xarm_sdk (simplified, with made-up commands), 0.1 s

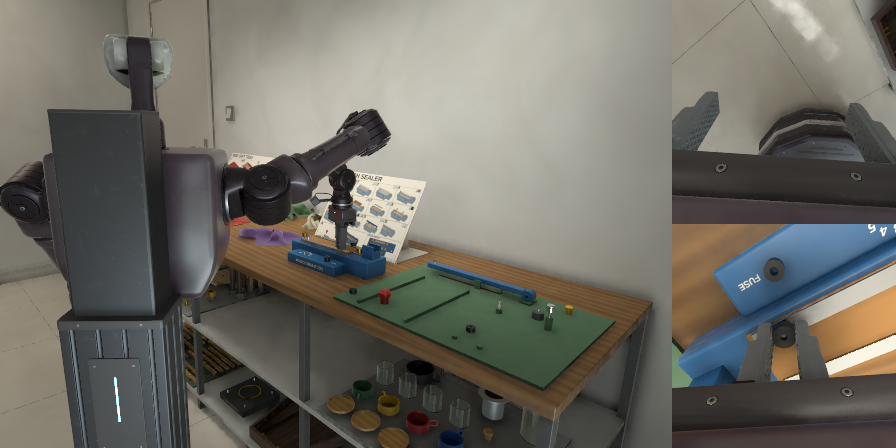R 517 -416 844, 0 0 -100, 95 32 0, 19. L 554 185 648, 0 0 -100, 0 -100 0, 110. Base. Camera -832 -309 1237, 97 -7 -23, -6 -100 2
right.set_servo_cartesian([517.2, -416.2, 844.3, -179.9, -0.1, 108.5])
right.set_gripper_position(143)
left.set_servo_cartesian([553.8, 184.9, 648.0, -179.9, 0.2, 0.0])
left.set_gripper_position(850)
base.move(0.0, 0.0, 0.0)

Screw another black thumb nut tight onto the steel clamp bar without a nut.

right.set_servo_cartesian([517.5, -416.5, 845.1, -179.9, -0.2, 82.5])
right.set_gripper_position(0)
left.set_servo_cartesian([554.0, 184.8, 648.2, -179.8, 0.1, 0.0])
